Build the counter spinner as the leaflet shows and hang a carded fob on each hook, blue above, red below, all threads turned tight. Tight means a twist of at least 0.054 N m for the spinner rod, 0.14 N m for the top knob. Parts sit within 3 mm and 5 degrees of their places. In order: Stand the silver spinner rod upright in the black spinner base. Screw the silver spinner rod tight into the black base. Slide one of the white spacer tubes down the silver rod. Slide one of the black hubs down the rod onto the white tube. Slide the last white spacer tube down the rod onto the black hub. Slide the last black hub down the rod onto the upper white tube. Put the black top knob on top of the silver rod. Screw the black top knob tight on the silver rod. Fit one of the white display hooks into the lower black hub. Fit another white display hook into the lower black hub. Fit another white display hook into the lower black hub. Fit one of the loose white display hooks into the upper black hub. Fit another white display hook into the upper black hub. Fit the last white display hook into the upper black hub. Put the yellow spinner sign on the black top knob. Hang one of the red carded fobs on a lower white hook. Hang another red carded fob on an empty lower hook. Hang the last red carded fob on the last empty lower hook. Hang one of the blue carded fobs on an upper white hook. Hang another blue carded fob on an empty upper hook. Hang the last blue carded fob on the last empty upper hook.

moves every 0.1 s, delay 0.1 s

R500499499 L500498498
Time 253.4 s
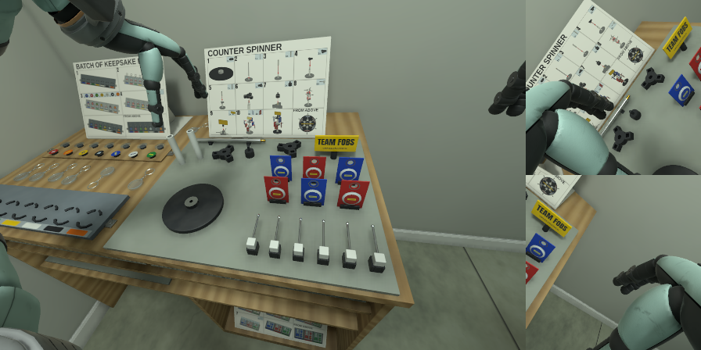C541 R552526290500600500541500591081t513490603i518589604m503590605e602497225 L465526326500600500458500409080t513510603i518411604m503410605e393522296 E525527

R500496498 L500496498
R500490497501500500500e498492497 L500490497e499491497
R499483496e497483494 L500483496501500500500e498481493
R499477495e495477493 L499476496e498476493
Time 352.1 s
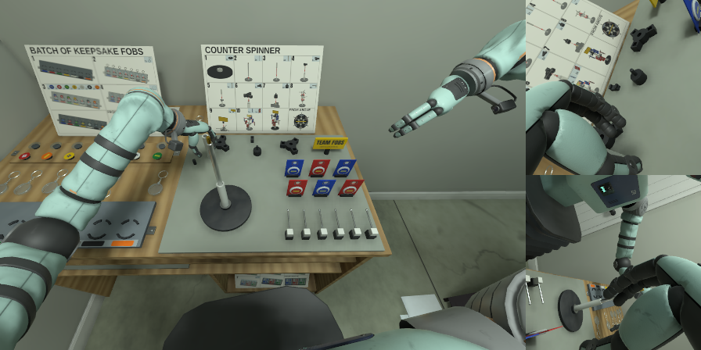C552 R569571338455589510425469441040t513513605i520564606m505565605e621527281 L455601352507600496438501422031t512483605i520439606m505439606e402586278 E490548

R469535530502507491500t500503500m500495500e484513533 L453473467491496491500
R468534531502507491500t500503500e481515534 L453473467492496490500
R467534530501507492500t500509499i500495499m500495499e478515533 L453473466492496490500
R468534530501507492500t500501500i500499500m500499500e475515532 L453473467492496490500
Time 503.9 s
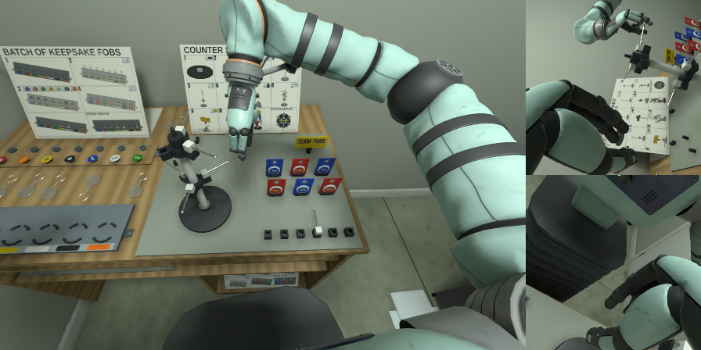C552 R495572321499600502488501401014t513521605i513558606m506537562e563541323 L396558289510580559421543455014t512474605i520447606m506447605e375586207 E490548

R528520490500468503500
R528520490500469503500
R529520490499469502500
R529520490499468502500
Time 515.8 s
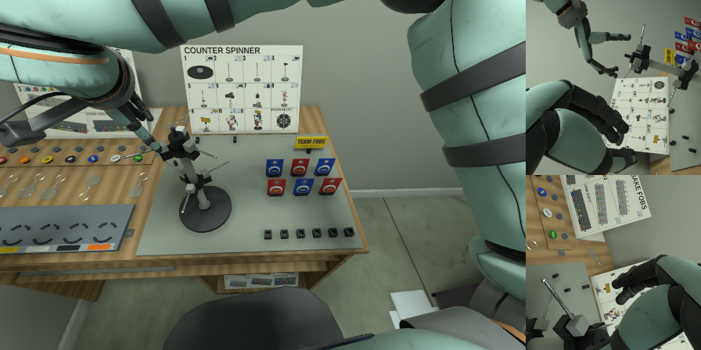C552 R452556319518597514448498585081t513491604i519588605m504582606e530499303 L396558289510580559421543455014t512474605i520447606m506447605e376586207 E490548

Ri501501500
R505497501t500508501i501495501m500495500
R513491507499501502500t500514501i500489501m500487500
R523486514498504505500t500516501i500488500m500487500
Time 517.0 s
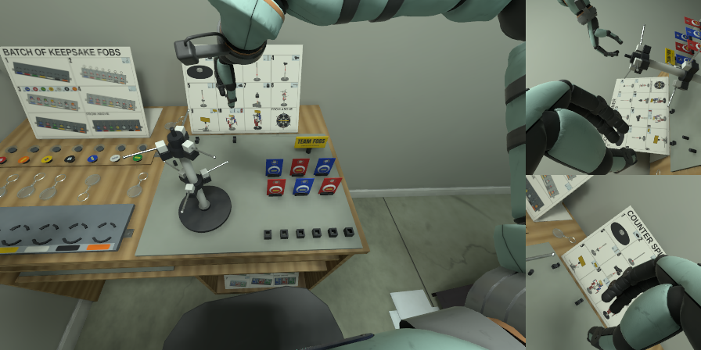C552 R489556344491600501470496595021t513523604i520558605m506556605e577511312 L396558289510580559421543455014t512474605i520447606m506447605e375586207 E490548

R546523529498508510500i500499500
R546524529498508509500t500499500m500500501
R546525529498508510500t500502500i500498500m500499500
R544526529499508510500t501508498i500495499m500496499
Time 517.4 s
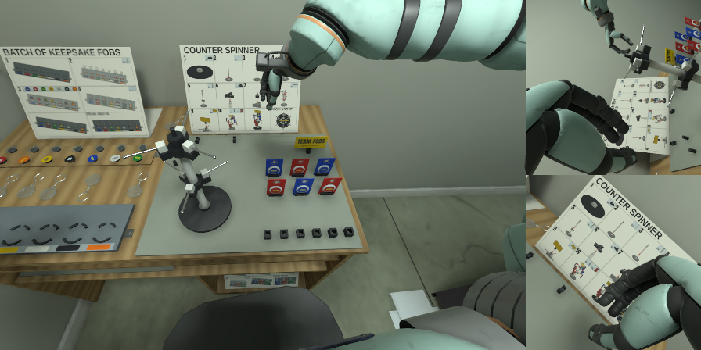C552 R508567358476597499482496598019t513524604i520556605m506555606e595523308 L396558289510580559421543455014t512474605i520447606m506447605e375586207 E490548

R543528528499508509500t500501500i500499500m500499500
R541531526500508509500
R538533523500507509500i500501500
R534534521500506508500m500501500
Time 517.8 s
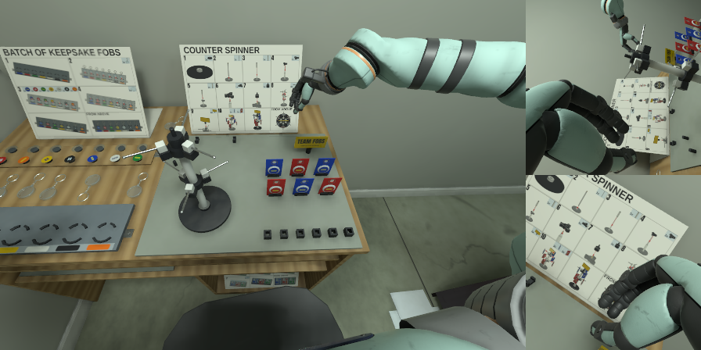C552 R526581370463593502494496600015t513526604i520554605m506553605e606533303 L396558289510580559421543455014t512474605i520447606m506447605e375586207 E490548

R529535518500506506500
R525534515501505505500
R522533513501504505500
R519531511501504505500
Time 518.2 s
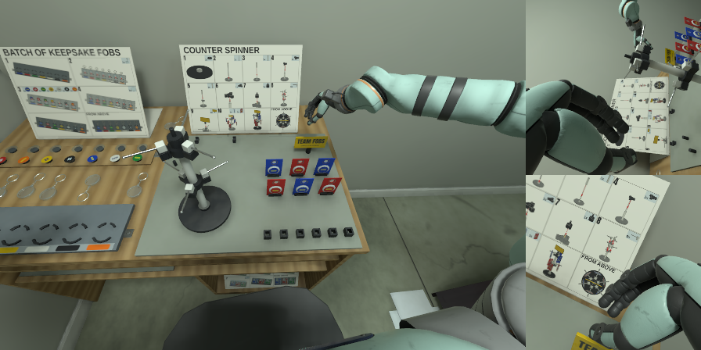C552 R538596378454589505502496600016t513525604i520553605m506554605e609542301 L396558289510580559421543455014t512474605i520447606m506447605e375586207 E490548

R516525509501503504500
R512518507500502502500
R506508503500502501500
R502501500
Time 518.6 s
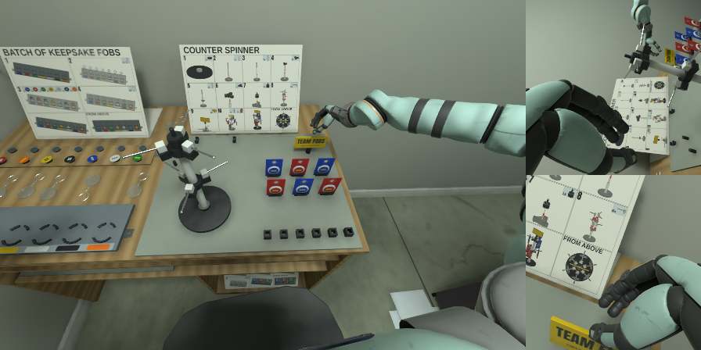C552 R543607382450586506506496600016t513525604i520553605m506554605e609547301 L396558289510580559421542455014t512474605i520447606m506447605e375586207 E490548

hold
hold
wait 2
R500498499
R499498499
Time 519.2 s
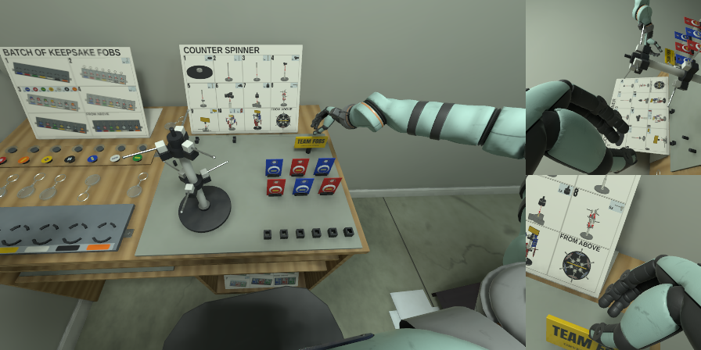C552 R543607382450586507507496600016t513525604i520553605m506554605e609548301 L396558289510580559421543455014t512474605i520447606m506447605e375586207 E490548

hold
hold
R501505499
R501512499500499500500
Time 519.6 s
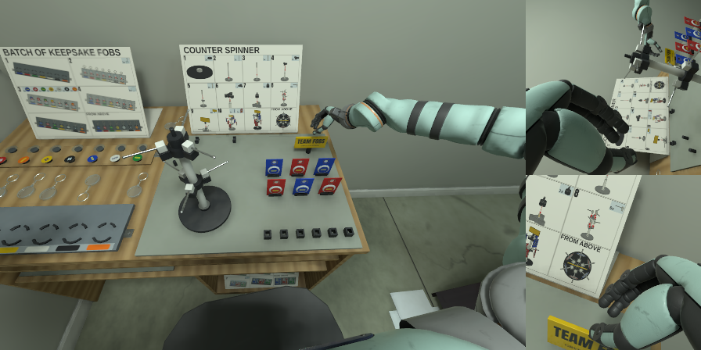C552 R543608382450586507507496600016t513525604i520553605m506554605e609548301 L396558289510580559421543455014t512474605i520447606m506447605e375586207 E490548

R500515499
R500515499
R501514499
R500512498
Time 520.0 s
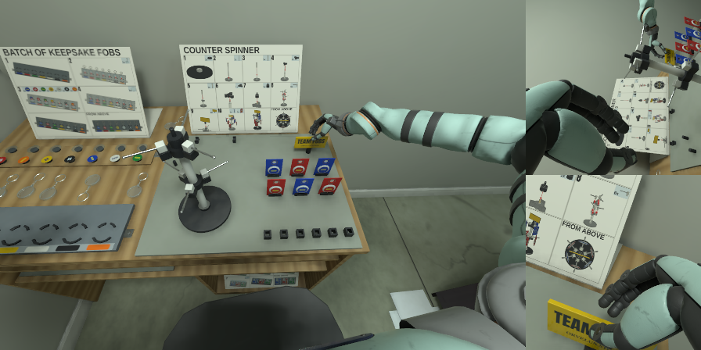C552 R543615382450586507506496600016t513525604i520553605m506554605e608552302 L396558289510580559421543455014t512474605i520447606m506447605e375586207 E490548

R500507498
hold
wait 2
Rt500505500i500496500m500495500
hold
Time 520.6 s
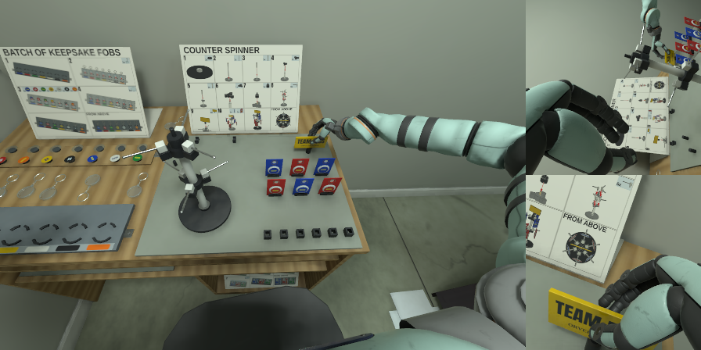C552 R543617382450586507506496600014t513526605i520553605m506553605e608554302 L396558289510580559421543455014t512474605i520447606m506447605e375586207 E490548

Rt500505500i500496500m500495500
Rt500505500i500496500m500494500
Rt500505500i500496500m500495500
Rt500505500i500496500m500494500
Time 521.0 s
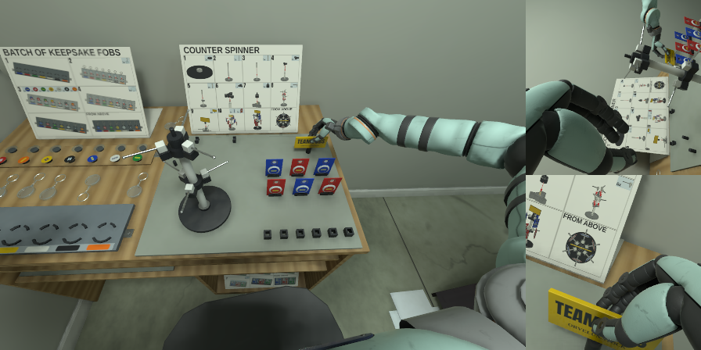C552 R543617382450586507506496600003t513531605i520548605m506546606e608554302 L396558289510580559421543455014t512474605i520447606m506447605e375586207 E490548

Rt500500499i500495500m500500499
Rt500505498i500499499m499497498
Rt501510496i499497498m499495497
Rt502516495i499496498m499493497
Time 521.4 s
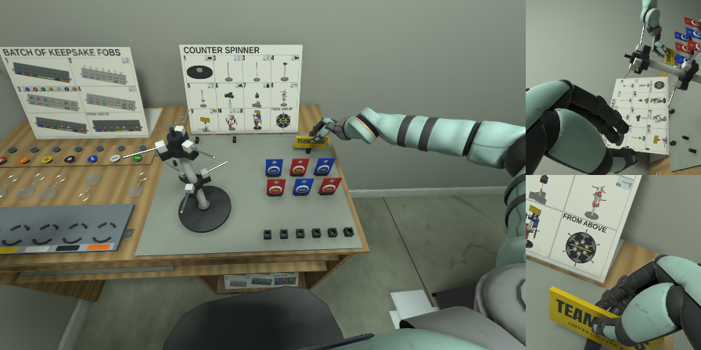C552 R543617382450586507506496600002t513532604i520546605m505546605e608554302 L396558289510580559421543455014t512474605i520447606m506447605e375586207 E490548

R501493499t502515495i499495498
R501484499m500493497
R496477496t501513495i498494497m500492496
R488473491
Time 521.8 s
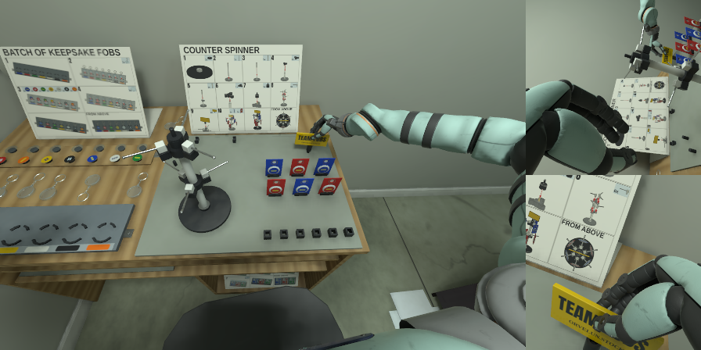C552 R543612381450586507506496600000t513533604i520547605m506546606e609551301 L396558289510580559421542455014t512474605i520447606m506447605e375586207 E490548

R480468485
R470464478500500500500e499483501
R465462474e497482503
R463461473e493483506
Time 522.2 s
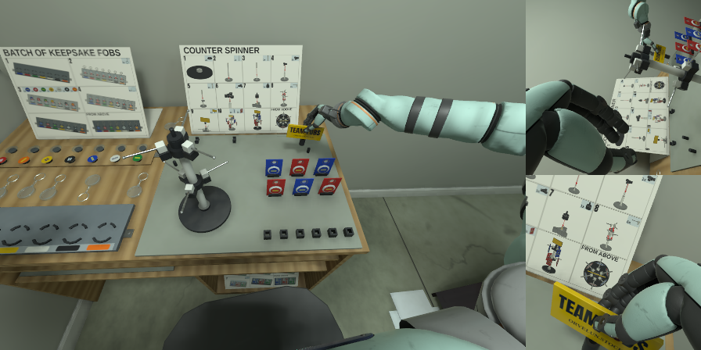C552 R531597373450586507507495600000t513533604i519547605m506546606e608544302 L396558289510580559421542455014t512474605i520447606m506447605e375586207 E490548

R462462472499500500500
R462462472
R462463473500500500500
R462463472
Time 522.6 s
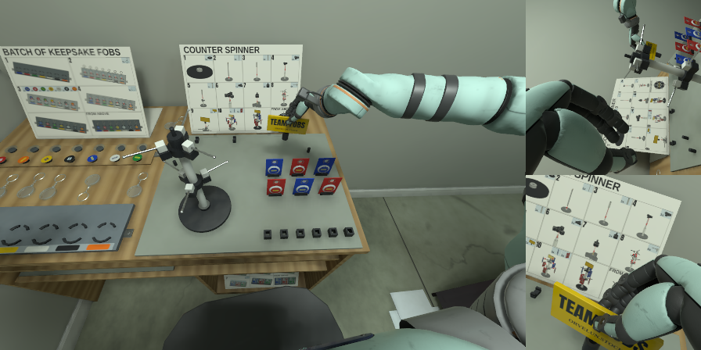C552 R514581361450586508507495600000t513533604i519547605m506545606e603537306 L396558289510580559421542455014t512474605i520447606m506447605e375586207 E490548

R462465471
R462466472500501500500
R461466472
R461466471
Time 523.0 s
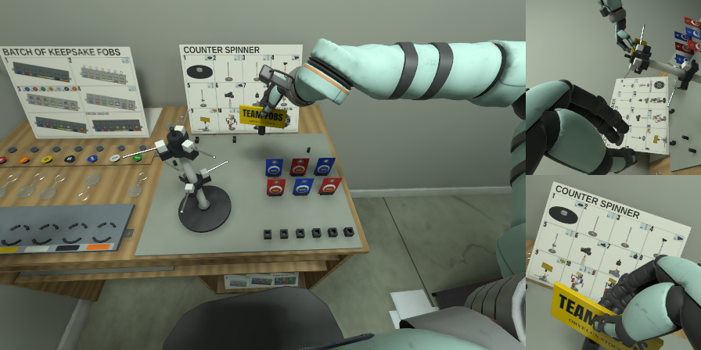C552 R497566349450586509509495600000t513533604i519547605m506545605e591528312 L396558289510580559421542455014t512474605i520447606m506447605e375586207 E490548

R461465471
R462465471499500500500
R463463472
R466460474
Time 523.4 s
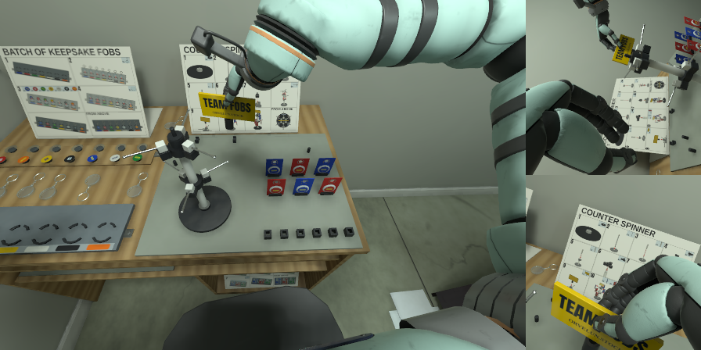C552 R479551337451587508509496600000t513533604i519547605m506545605e574516315 L396558289510580559421543455014t512474605i520447606m506447605e375586207 E490548

R467464475
R466473474
R469485476
R476495481
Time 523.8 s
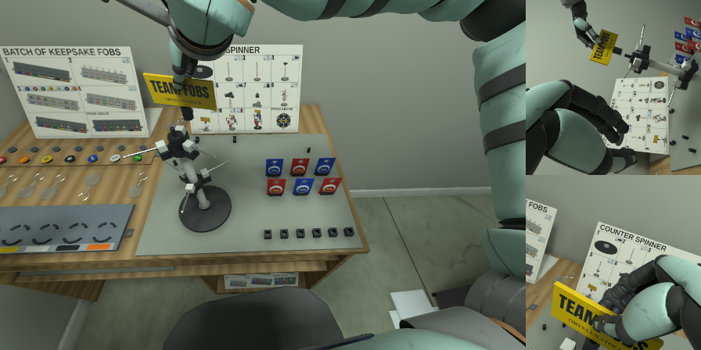C552 R464539327451587508509496600000t513533604i519547605m506545605e557506313 L396558289510580559421543455014t512474605i520447606m506447605e375586207 E490548

R485500488
R495500494
R501499498500501501500
hold
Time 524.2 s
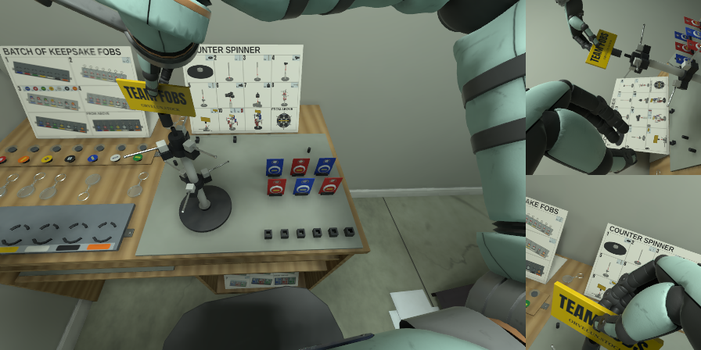C552 R460540323451587508509496599000t513533604i519547605m506545605e553505313 L396558289510580559421543455014t512474605i520447606m506447605e376586207 E490548

Ri499495499
R501499499501498500500
R501499499501495499500
R502499500501494498500
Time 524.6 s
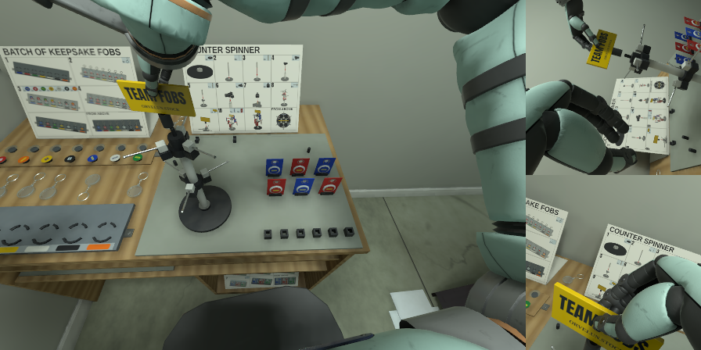C552 R460540323451587507506495600000t513533604i519547605m506545605e553506313 L396558289510580559421543455014t512474605i520447606m506447605e376586207 E490548

R503499500502494498500
R503499500502493499500
R502499499501493499500
R501502499501495499500
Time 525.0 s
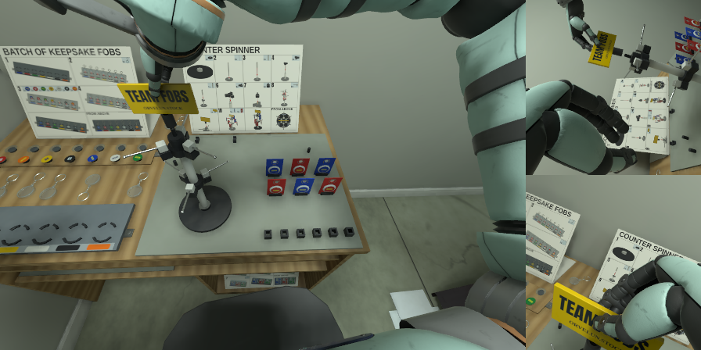C552 R460540324453588504496493600000t513533604i519547605m506545605e555507314 L396558289510580559421543455014t512474605i520447606m506447605e375586207 E490548

R501506499
R502506499
hold
hold
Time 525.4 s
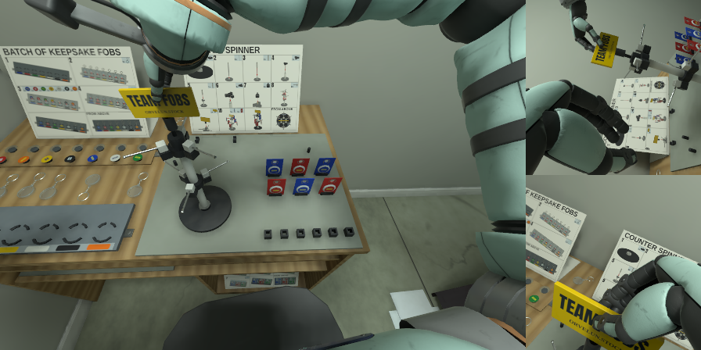C552 R460542324453588504494492600000t514534604i519547605m506545605e556508315 L396558289510580559421543455014t512474605i520447606m506447605e375586208 E490548

Rt499512495i499494497
hold
R500499500499500500500
R500495500
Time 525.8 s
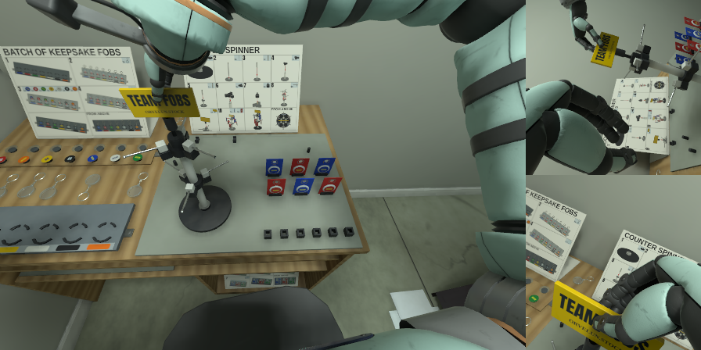C552 R460542324453588503494493600000t513533604i519547605m506545605e556508315 L396558289510580559421543455014t512474605i520447606m506447605e375586208 E490548

R500493500
hold
hold
hold
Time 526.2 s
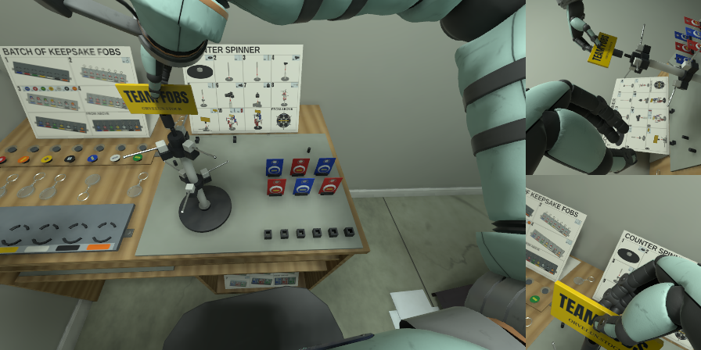C552 R460541324453588503494493600000t513533604i519547605m506545605e556508314 L396558289510580559421543455014t512474605i520447606m506447605e376586207 E490548

R502498499
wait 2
R502499499
hold
R502498499
R502498499
hold
R502499499500500499500
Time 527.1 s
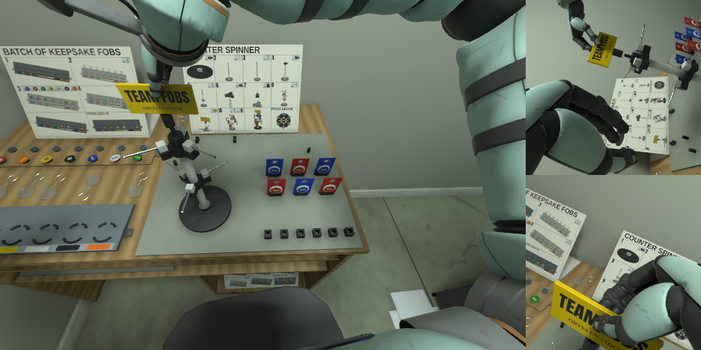C552 R460541324453588503494493600000t513533604i519547605m506545605e556508314 L396558289510580559421543455014t512474605i520447606m506447605e375586207 E490548

hold
R501499498501500499500
R501503498i500495498
R502506498
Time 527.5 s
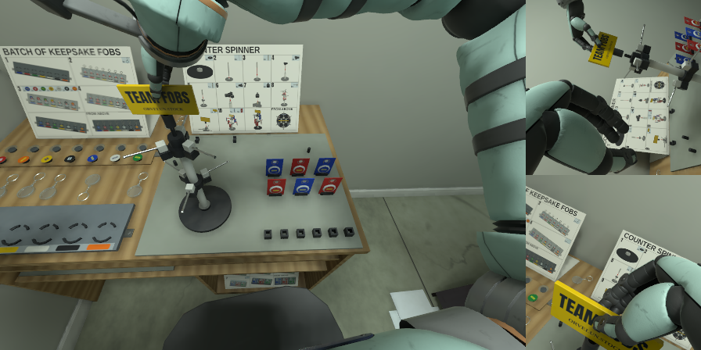C552 R460542324454589504494493600000t513533604i520547605m506545605e555507314 L396558289510580559421543455014t512474605i520447606m506447605e375586207 E490548

R502504499
hold
hold
hold
R501502499
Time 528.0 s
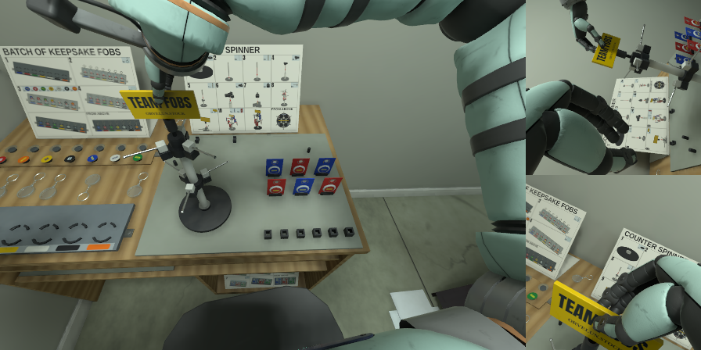C552 R460543324454589504494493600000t513533604i521546605m506545605e555508314 L396558289510580559421543455014t512474605i520447606m506447605e375586207 E490548

R501506499
R501507499500501500500
R501506499
hold
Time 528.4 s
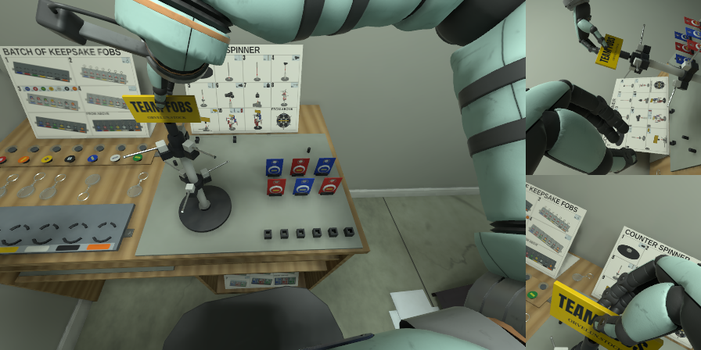C552 R460546324454589504495493600000t513533604i521546605m506545605e555509315 L396558289510580559421543455014t512474605i520447606m506447605e375586207 E490548

hold
hold
Rt500506498i499498499m499496498
Rt500501500i500499500m500499500
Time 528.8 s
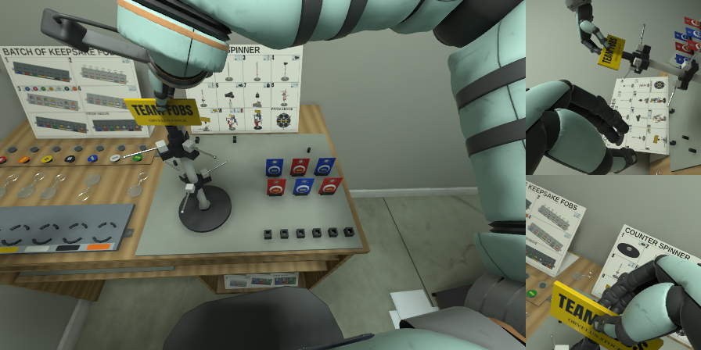C552 R460546324455589504495493600001t513533604i520547605m506545605e555509315 L396558289510580559421543455014t512474605i520447606m506447605e375586207 E490548

Rt500499500i500501500m500501500
R501499499t500499500i500502500m500502500
Rt500498500i500503500m500503500
Rt500497500i500503500m500503500
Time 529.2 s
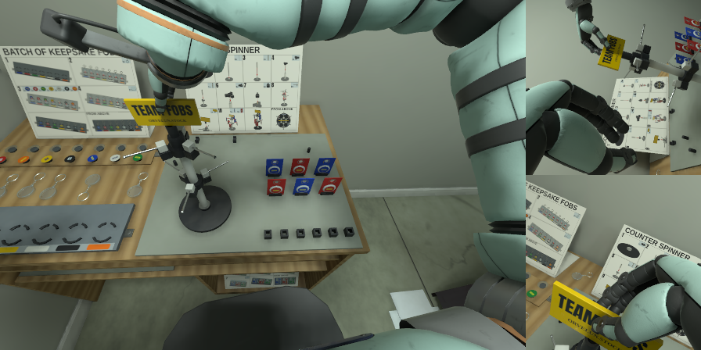C552 R460547324454589504495493600005t513531605i520549605m506548606e555509315 L396558289510580559421543455014t512474605i520447606m506447605e375586207 E490548

Rt500496500i500504500m500506500
Rt500496500i500502501m499504500
hold
Ri500501500
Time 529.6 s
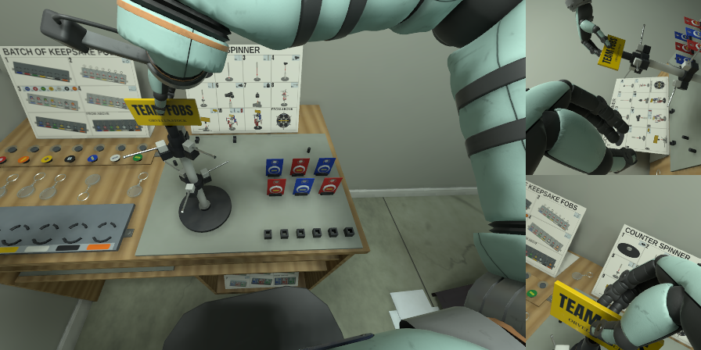C552 R460547324454589504495493600013t513526605i521552606m505552606e555509315 L396558289510580559421543455014t512474605i520447606m506447605e375586207 E490548

hold
hold
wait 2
R503492499
R505481499
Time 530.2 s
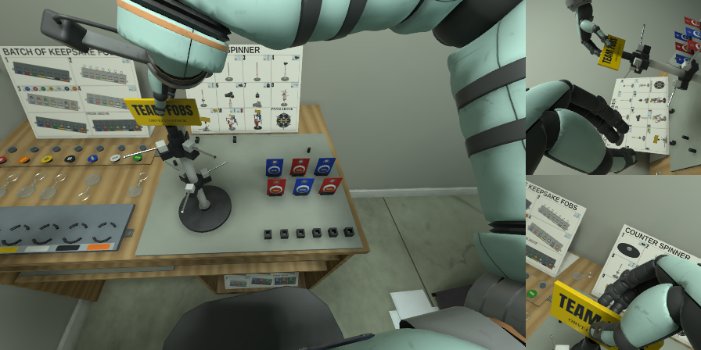C552 R460545324454589504495493600014t513526605i521553605m505553606e555509315 L396558289510580559421543455014t512474605i520447606m506447605e376586207 E490548

R509477503500505498500
R514482511500515494500
R516490517500523491500e484479487
R517498520500528489500e477481486
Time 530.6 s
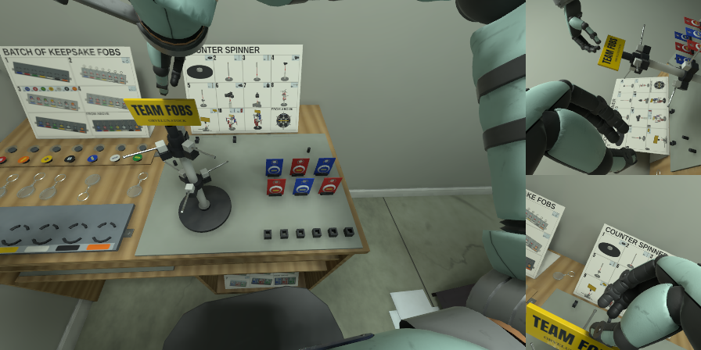C552 R465539329463592512514493599014t513526605i521553605m505553606e553501310 L396558289510580559421543455014t512474605i520447606m506447605e375586207 E490548

R519504521499530488500
R520508519498531488500
R522511517497531488500
R523514516495531489500
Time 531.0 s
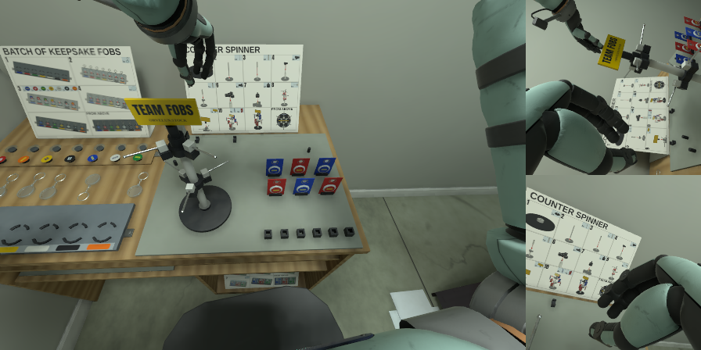C552 R475542338488597520555490583014t513526605i521553605m505553606e542495304 L396558289510580559421543455014t512474605i520447606m506447605e376586207 E490548

R524516514493531490500
R525518513492531490500
R522517511493527492500
R518513509494522494500
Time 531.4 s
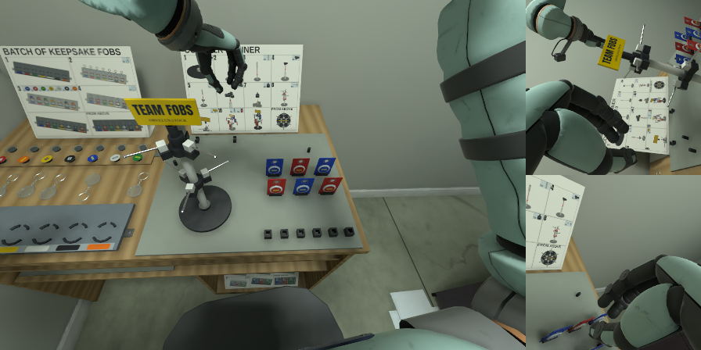C552 R485550343508599509584489553014t513526605i521553605m505553606e531497303 L396558289510580559421543455014t512474605i520447606m506447605e376586207 E490548

R513508505496514496500
R506503501499506498500
hold
hold
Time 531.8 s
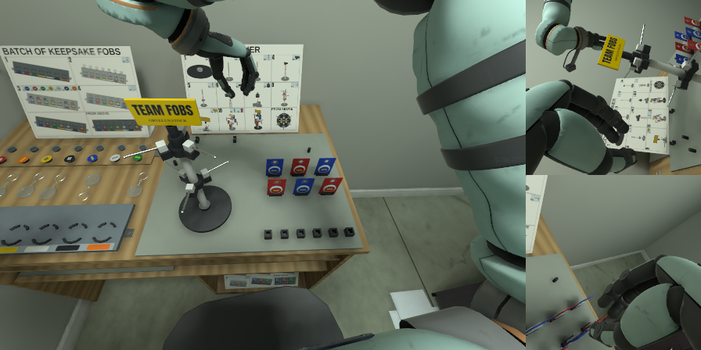C552 R488553345513599504590487541014t513526605i521553605m505553606e528499302 L396558289510580559421543455014t512474605i520447606m506447605e376586207 E490548

hold
R503501500499501501500
R508508503495505504500
R516520506490514509500
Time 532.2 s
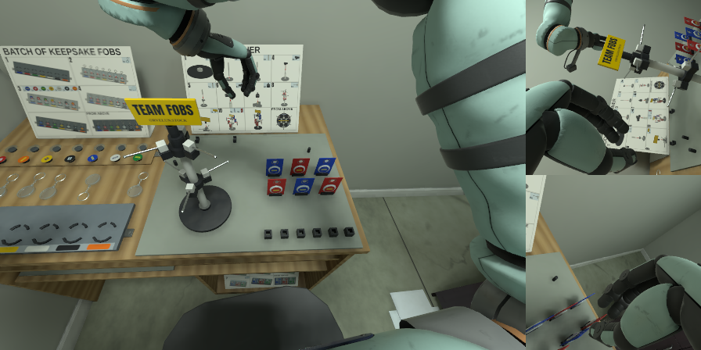C552 R489555345510599500592491539014t513526605i521553605m505553606e529501304 L396558289510580559421543455014t512474605i520447606m506447605e376586208 E490548

R525533509483525514500
R534545511477535518500
R541553512472544519500e541549531
R547557512469550519500e546555526
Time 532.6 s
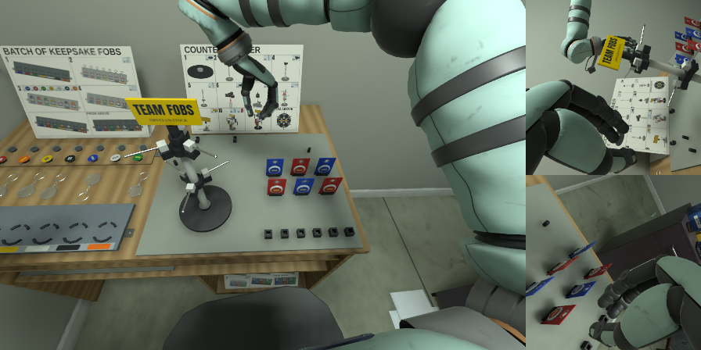C552 R501574349478593471597519486014t513526605i521553605m505553606e544517317 L397558289510580559421543455014t512474605i520447606m506447605e376586207 E490548

R553557510468554517500e553561520
R558554509468555513500e553563511
R561549508471552510500e553558501
R560541506475546508500e548548494
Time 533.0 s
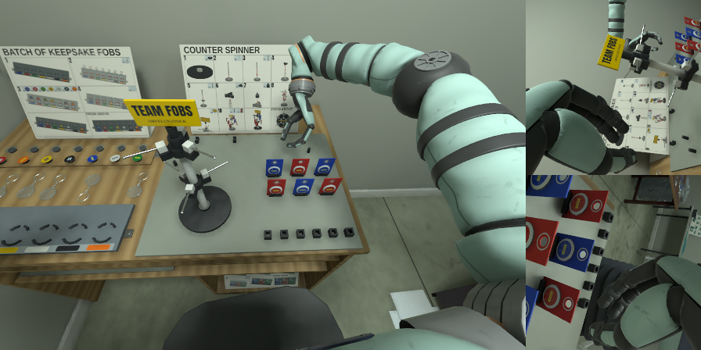C552 R524597354433568470549511413014t513526605i521553605m505553606e567543322 L396558289510580559421543455014t512474605i520447606m506447605e375586207 E490548

R554533503480538505500
R543524501485528503500
R526513499492516502500
R510504499497506500500
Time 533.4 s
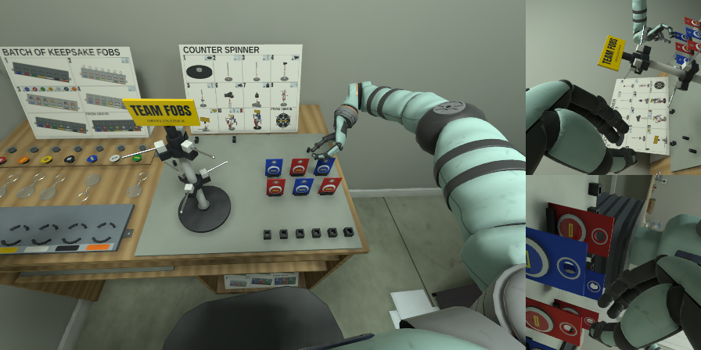C552 R541608356419558489507490401014t513526605i521553605m505553606e580556318 L396558289510580559421542455014t512474605i520447606m506447605e375586207 E490548

hold
hold
hold
hold
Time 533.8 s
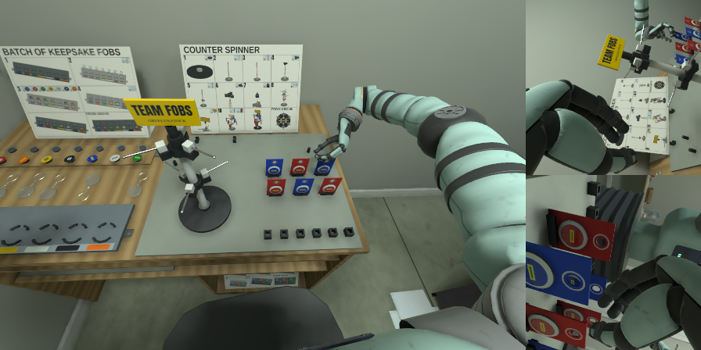C552 R542609356420559489506489401014t513526605i521553605m505553606e581556318 L396558289510580559421543455014t512474605i520447606m506447605e375586207 E490548

hold
R500499497
hold
R500498498
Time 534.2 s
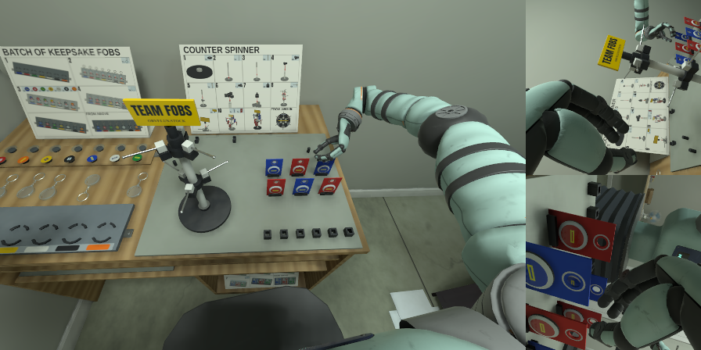C552 R542609356420559489506489401014t513526605i521553605m505553606e581556318 L396558289510580559421543455014t512474605i520447606m506447605e375586207 E490548

hold
hold
R494506498
R488513497500500501500
R485513498
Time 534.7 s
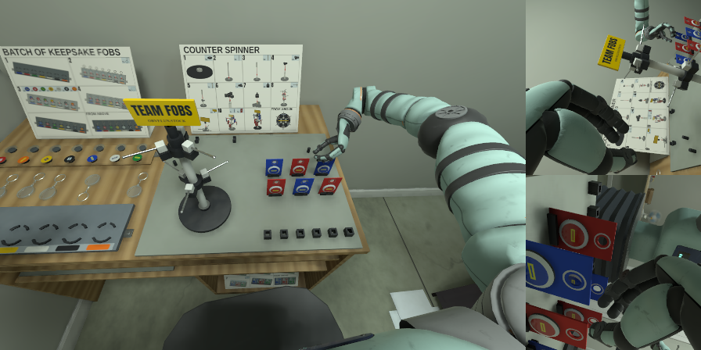C552 R540611355420559488506489401014t513526605i521553605m505553606e579558318 L396558289510580559421543455014t512474605i520447606m506447605e375586207 E490548

R487509499
R493505498
R498501498
hold
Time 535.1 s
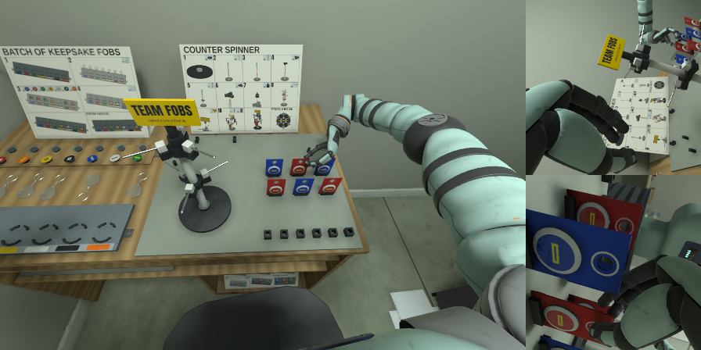C552 R535615355419558488506489401014t513526605i521553605m505553606e577561318 L396558289510580559421543455014t512474605i520447606m506447605e375586207 E490548

hold
Rt500503500i499498500m500496499
Rt500505500i499496500m500494499
Rt500505500i500496500m500494500
Rt500505500i500496500m500495500
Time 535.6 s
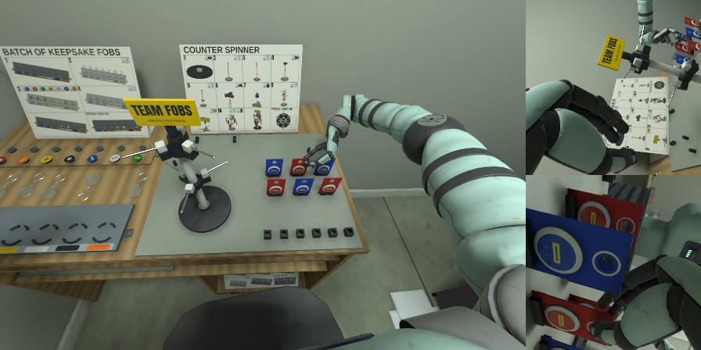C552 R535615355419558489506489401008t513529605i520550605m505548605e576561318 L396558289510580559421543455014t512474605i520447606m506447605e375586207 E490548

Rt500505500i500496500m500495500
Rt499505500i500495500m500495500
Rt499500500i500495500m500499500
Rt500502499m500498499
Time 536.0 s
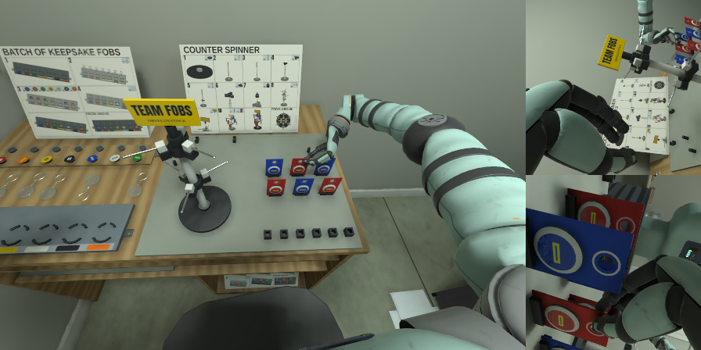C552 R535615355419558489506489401000t513532605i520546605m506545606e576561319 L396558289510580559421543455014t512474605i520447606m506447605e375586207 E490548

Rt501508497i499499499m500496498
Rt501513495i499498498m499494497
R500497498t502516494i498496497m499493496
R501489497m499492496
